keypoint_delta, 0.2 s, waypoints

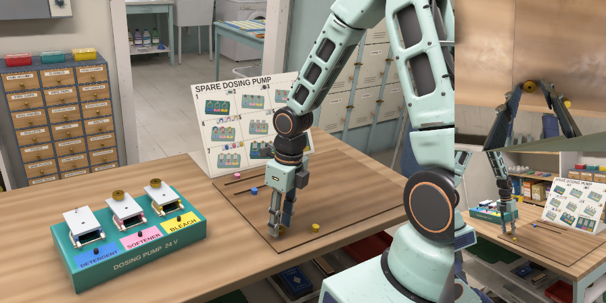R 151 594 754, 0 100 -1, 65 1 76, 46. Base. Camera 635, 1 46 89, 100 -3 0

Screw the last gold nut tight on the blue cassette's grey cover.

R499506499501500501501500501
